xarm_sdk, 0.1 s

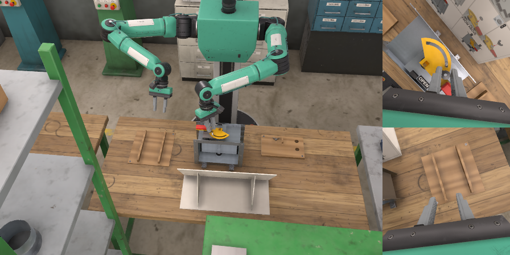R 535 -322 195, 47 -7 -88, -15 -99 0, 40. L 685 -41 245, 18 16 -97, 64 -77 -1, 18. Base. Camera 1870 55 1579, -66 -11 -75, -12 99 -4
right.set_servo_cartesian([535.3, -321.8, 194.9, 180.0, -28.5, -8.4])
right.set_gripper_position(312)
left.set_servo_cartesian([685.0, -41.4, 244.7, -179.5, -14.1, 39.4])
left.set_gripper_position(141)
base.move(0.0, 0.0, 0.0)

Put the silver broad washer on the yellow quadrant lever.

right.set_servo_cartesian([535.3, -322.0, 194.8, 180.0, -28.5, -8.4])
left.set_servo_cartesian([686.3, -40.0, 244.6, -179.4, -14.1, 39.4])
left.set_gripper_position(69)
base.move(0.0, -0.1, 0.0)
